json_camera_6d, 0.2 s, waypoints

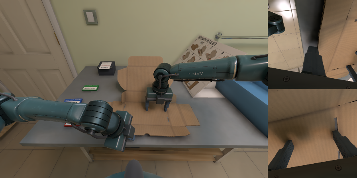R 113 100 531, 0 79 62, 100 2 -2, 84. L -10 185 400, 37 58 73, 23 -82 53, 0. Base. Head 0 38. Camera 418, 0 -79 -61
{"right": {"position": [0.113, 0.100, 0.531], "rotation": [0.027, -0.617, 0.787, 1.000, 0.015, -0.023], "gripper": 0.084}, "left": {"position": [-0.010, 0.185, 0.400], "rotation": [-0.899, 0.026, 0.437, 0.234, -0.815, 0.530], "gripper": 0.000}, "base": [0.000, 0.000, 0.000], "head": [0.000, 0.658]}

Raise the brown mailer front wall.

{"right": {"position": [0.114, 0.113, 0.540], "rotation": [0.022, -0.612, 0.791, 1.000, -0.001, -0.028], "gripper": 0.084}, "left": {"position": [-0.010, 0.157, 0.404], "rotation": [-0.882, 0.001, 0.472, 0.221, -0.882, 0.416], "gripper": 0.000}, "base": [0.000, 0.000, -0.001], "head": [0.000, 0.658]}
